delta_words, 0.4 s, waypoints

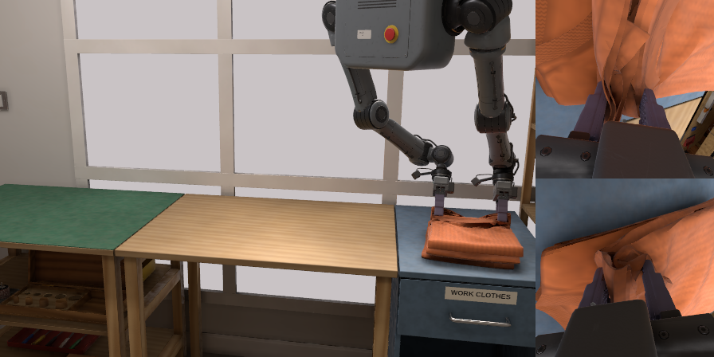R 784 596 1821, -13 88 -46, -25 -48 -84, 40. L 593 596 1888, -14 88 -46, -26 -48 -84, 40. Base. Camera 1478, 0 24 97, 100 0 0

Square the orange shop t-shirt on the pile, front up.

R right 5 up 19 away 20 tipaway 8 tipright 2 open 3 L right 5 up 19 away 20 tipaway 8 tipright 2 open 3 B500500500
